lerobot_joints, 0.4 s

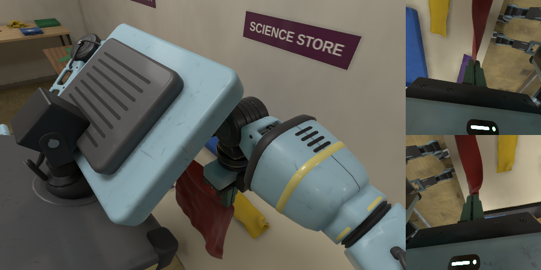R joints 153 36 -90 118 122 -94 -4, 376 -123 296, 0 0 -100, 100 -5 0, 2. L joints 154 29 -93 113 122 -92 -11, 389 88 295, 0 1 -100, -100 7 0, 2. Torso joints 361. Base. Camera 125 -311 714, 53 58 -62, 75 -66 2
{"right_j1.pos": 152.6, "right_j2.pos": 35.9, "right_j3.pos": -89.7, "right_j4.pos": 117.9, "right_j5.pos": 122.0, "right_j6.pos": -94.4, "right_j7.pos": -3.5, "right_grip.pos": 2, "left_j1.pos": 154.2, "left_j2.pos": 29.3, "left_j3.pos": -92.9, "left_j4.pos": 112.8, "left_j5.pos": 122.3, "left_j6.pos": -91.7, "left_j7.pos": -10.8, "left_grip.pos": 2, "t1.pos": 360.6, "forward.pos": 0.0, "left.pos": 0.0, "turn_left.pos": 0.0}

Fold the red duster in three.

{"right_j1.pos": 152.7, "right_j2.pos": 35.9, "right_j3.pos": -89.8, "right_j4.pos": 117.9, "right_j5.pos": 122.1, "right_j6.pos": -94.3, "right_j7.pos": -3.1, "right_grip.pos": 3, "left_j1.pos": 154.2, "left_j2.pos": 29.3, "left_j3.pos": -92.9, "left_j4.pos": 112.8, "left_j5.pos": 122.3, "left_j6.pos": -91.6, "left_j7.pos": -10.8, "left_grip.pos": 3, "t1.pos": 360.6, "forward.pos": 0.0, "left.pos": 0.2, "turn_left.pos": 0.0}
